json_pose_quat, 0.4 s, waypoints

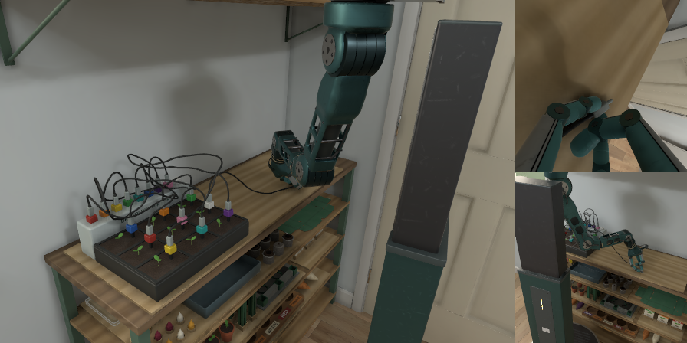R 324 -417 877, -34 -55 -76, -91 0 41, 16, tips 0 -9 153, -20 -11 105, -16 9 152. Base. Camera -101 779 1476, 41 -82 -41, -89 -46 3
{"arm": {"position": [0.324, -0.417, 0.877], "rotation": [0.339, 0.704, -0.622, 0.057], "gripper": 0.016, "thumb": [0.000, -0.009, 0.153], "index": [-0.020, -0.011, 0.105], "middle": [-0.016, 0.009, 0.152]}, "base": [0.000, 0.000, 0.000]}

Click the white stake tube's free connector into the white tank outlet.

{"arm": {"position": [0.325, -0.414, 0.883], "rotation": [0.336, 0.701, -0.625, 0.068], "gripper": 0.001, "thumb": [0.000, 0.004, 0.146], "index": [-0.019, -0.010, 0.099], "middle": [0.001, 0.000, 0.142]}}
